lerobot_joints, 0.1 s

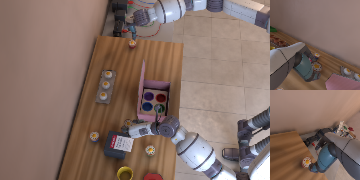R joints 94 41 -83 66 -135 83 -90, 899 -444 126, -1 0 -100, 48 -88 -1, 41, tips 22 16 154, 21 100 155, 9 54 93. L joints 46 38 -28 104 21 -62 90, 826 229 146, 45 -54 -71, -77 -64 -1, 27, tips 22 -24 153, 22 -89 154, 8 -55 81. Torso joints 524. Base. Camera 696 956 1582, 7 -55 -83, -99 -12 -1
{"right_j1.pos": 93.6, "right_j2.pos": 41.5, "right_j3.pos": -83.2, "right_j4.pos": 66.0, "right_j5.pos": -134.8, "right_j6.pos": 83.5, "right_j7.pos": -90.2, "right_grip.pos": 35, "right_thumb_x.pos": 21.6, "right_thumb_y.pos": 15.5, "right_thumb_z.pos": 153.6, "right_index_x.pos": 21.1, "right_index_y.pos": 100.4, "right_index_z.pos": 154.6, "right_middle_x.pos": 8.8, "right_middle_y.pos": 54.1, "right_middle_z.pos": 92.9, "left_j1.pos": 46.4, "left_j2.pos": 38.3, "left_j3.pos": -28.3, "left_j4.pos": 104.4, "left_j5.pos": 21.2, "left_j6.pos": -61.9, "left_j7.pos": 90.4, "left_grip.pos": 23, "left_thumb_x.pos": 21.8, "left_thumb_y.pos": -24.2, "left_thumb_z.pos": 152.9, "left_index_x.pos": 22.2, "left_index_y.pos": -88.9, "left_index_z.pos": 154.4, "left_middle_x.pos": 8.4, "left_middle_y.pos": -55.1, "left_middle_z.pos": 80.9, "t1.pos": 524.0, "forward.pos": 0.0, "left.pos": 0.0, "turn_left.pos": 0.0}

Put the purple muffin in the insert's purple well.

{"right_j1.pos": 93.7, "right_j2.pos": 41.5, "right_j3.pos": -83.2, "right_j4.pos": 66.0, "right_j5.pos": -134.9, "right_j6.pos": 83.5, "right_j7.pos": -90.2, "right_grip.pos": 35, "right_thumb_x.pos": 22.2, "right_thumb_y.pos": 15.2, "right_thumb_z.pos": 153.6, "right_index_x.pos": 21.1, "right_index_y.pos": 100.7, "right_index_z.pos": 154.6, "right_middle_x.pos": 8.8, "right_middle_y.pos": 54.2, "right_middle_z.pos": 92.1, "left_j1.pos": 40.9, "left_j2.pos": 39.3, "left_j3.pos": -27.1, "left_j4.pos": 113.7, "left_j5.pos": 14.8, "left_j6.pos": -68.3, "left_j7.pos": 97.8, "left_grip.pos": 11, "left_thumb_x.pos": 22.3, "left_thumb_y.pos": -28.6, "left_thumb_z.pos": 152.7, "left_index_x.pos": 22.8, "left_index_y.pos": -84.2, "left_index_z.pos": 153.8, "left_middle_x.pos": 8.4, "left_middle_y.pos": -55.2, "left_middle_z.pos": 80.9, "t1.pos": 523.5, "forward.pos": 0.1, "left.pos": 0.0, "turn_left.pos": 0.0}
